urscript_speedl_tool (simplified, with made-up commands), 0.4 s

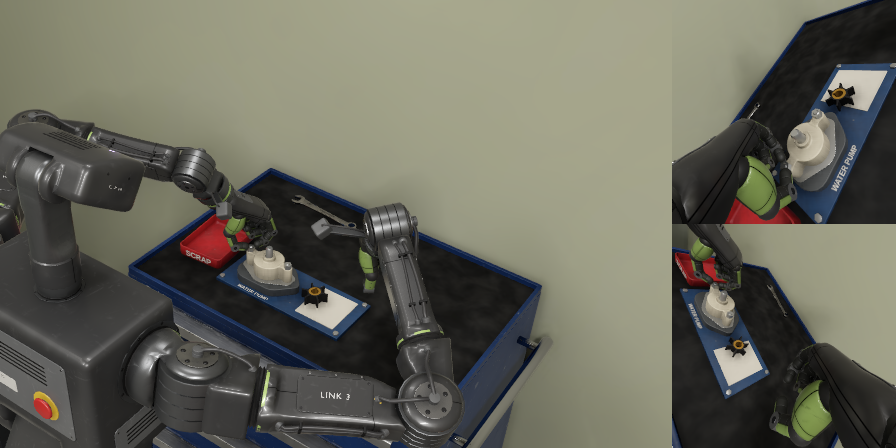R 114 1014 1216, 0 100 -1, 3 1 100, 9, tips 17 30 106, 18 64 108, 6 43 74, -10 40 66, -21 39 60. L -103 1092 1392, 0 100 -1, -89 -1 -45, 2, tips 18 -34 106, 18 -59 108, 6 -43 74, -10 -40 66, -21 -39 60. Base. Camera 2111, 3 59 81, 100 -6 0

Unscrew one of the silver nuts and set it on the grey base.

right: speedl(in_tool([0.000, 0.000, 0.000, 0.00, 0.00, 0.00]), a=5)
right: rq_move(231)
right: set_thumb([0.000, 0.000, 0.000])
right: set_index([0.000, 0.000, 0.000])
right: set_middle([0.000, 0.000, 0.000])
right: set_ring([0.000, 0.000, 0.000])
right: set_little([0.000, 0.000, 0.000])
left: speedl(in_tool([-0.001, 0.003, 0.000, 0.01, -0.01, -1.41]), a=5)
left: rq_move(255)
left: set_thumb([0.000, -0.010, -0.005])
left: set_index([0.004, 0.014, -0.004])
left: set_middle([0.000, 0.000, -0.009])
left: set_ring([0.000, 0.001, -0.007])
left: set_little([0.000, -0.002, -0.007])
set_base([0.000, 0.000, 0.000])
